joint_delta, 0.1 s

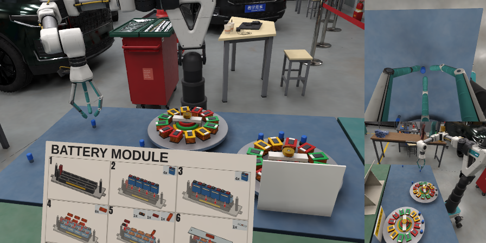R joints 75 86 -87 109 -96 78 63, 386 -430 60, 0 1 -100, -77 64 0, 30, tips 0 -21 199, 18 11 199, -18 10 199. Torso joints 383. Base. Camera 1374 -23 573, -87 -4 -49, -2 100 -4

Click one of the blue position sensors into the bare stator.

R501499501504498503505501t500500500i500500500m500500500 B500502500
